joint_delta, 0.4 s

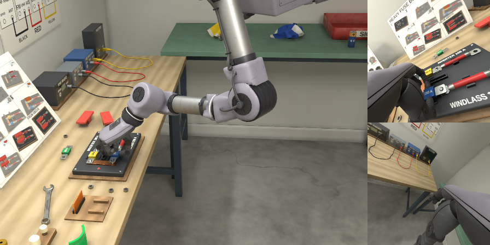R joints -26 60 114 34 -44 31, 408 -474 166, 0 0 -100, 100 0 0, 96, tips 15 -12 123, 26 105 124, 5 106 125, -16 106 122, -40 102 103. L joints -30 4 109 -30 -55 61, 288 359 32, 2 1 -100, -70 -72 -2, 10, tips 15 -28 108, 22 -61 110, 5 -45 63, -12 -43 56, -28 -40 51. Torso joints 622. Base. Camera -572 1074 704, 57 -69 -46, -78 -62 -3

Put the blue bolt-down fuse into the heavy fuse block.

L502500488496509506490t501495499i500506497m500500500r500500500l500500500
